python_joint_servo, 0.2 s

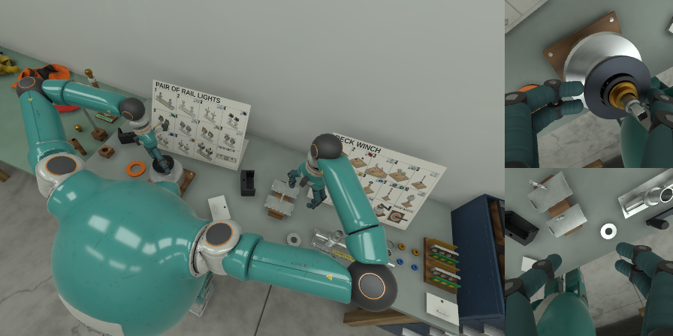R joints 91 113 -58 124 -63 97 -28, 312 -384 262, 1 0 -100, -43 -91 0, 65, tips 0 -42 145, 12 40 146, -12 40 146. L joints 87 78 -64 139 -78 78 -40, 304 165 136, -4 -17 -98, -50 -85 17, 75, tips 0 79 143, 12 -13 130, -12 -13 131. Torso joints 467. Base. Camera -119 -320 954, 54 14 -83, 37 -93 9
right.servo_j([1.595, 1.969, -1.017, 2.166, -1.104, 1.685, -0.481])
right.gripper.move(0.065)
right.move_thumb(0.000, -0.042, 0.145)
right.move_index(0.012, 0.040, 0.146)
right.move_middle(-0.012, 0.040, 0.146)
left.servo_j([1.515, 1.364, -1.119, 2.421, -1.367, 1.361, -0.697])
left.gripper.move(0.075)
left.move_thumb(0.000, 0.079, 0.143)
left.move_index(0.012, -0.013, 0.130)
left.move_middle(-0.012, -0.013, 0.131)
torso.move(0.467)
base.move(0.000, 0.000, 0.000)

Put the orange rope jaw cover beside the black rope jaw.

right.servo_j([1.595, 1.970, -1.017, 2.167, -1.104, 1.685, -0.481])
right.move_middle(-0.012, 0.041, 0.146)
left.servo_j([1.534, 1.386, -1.094, 2.418, -1.322, 1.379, -0.712])
left.move_thumb(0.000, 0.079, 0.144)
left.move_middle(-0.012, -0.013, 0.130)
